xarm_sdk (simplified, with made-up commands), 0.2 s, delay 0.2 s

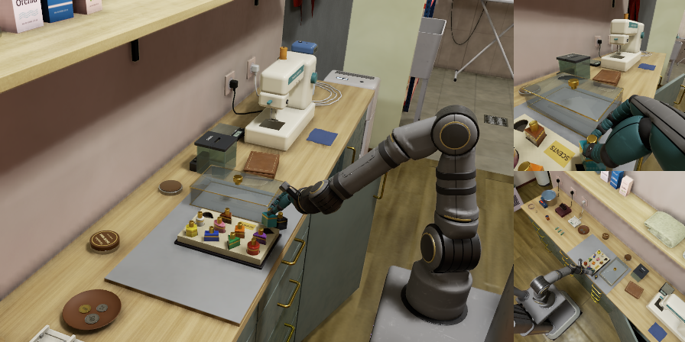R 497 -79 104, 67 12 -73, 17 -98 0, 2, tips 13 29 105, 13 50 105, 5 37 55. Base. Camera 159 1012 845, 29 -83 -48, -93 -36 6
arm.set_servo_cartesian([496.6, -78.9, 103.6, 179.7, -42.9, 10.2])
arm.set_gripper_position(18)
arm.move_thumb(12.7, 29.3, 104.6)
arm.move_index(13.1, 50.3, 105.3)
arm.move_middle(5.3, 36.8, 54.8)
base.move(0.0, 0.0, 0.0)

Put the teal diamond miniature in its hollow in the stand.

arm.set_servo_cartesian([500.3, -73.6, 92.7, 180.3, -43.1, 10.2])
arm.set_gripper_position(0)
arm.move_thumb(13.6, 36.0, 102.4)
arm.move_index(14.1, 43.5, 103.3)
arm.move_middle(5.2, 36.8, 54.6)
base.move(0.0, 0.1, 0.0)
